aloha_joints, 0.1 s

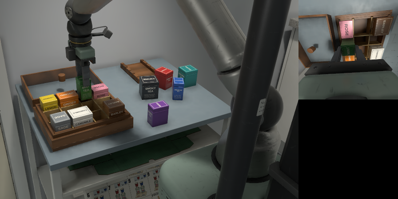R joints -36 33 -11 93 7 55 110, 526 254 125, 0 0 -100, -100 -4 0, 41. Torso joints 475. Base. Camera -416 553 620, 75 -44 -50, -48 -88 4
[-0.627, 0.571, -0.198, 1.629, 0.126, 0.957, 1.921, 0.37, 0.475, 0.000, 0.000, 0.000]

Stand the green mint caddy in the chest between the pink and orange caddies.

[-0.624, 0.598, -0.194, 1.647, 0.133, 0.912, 1.915, 0.27, 0.475, 0.000, 0.000, 0.000]
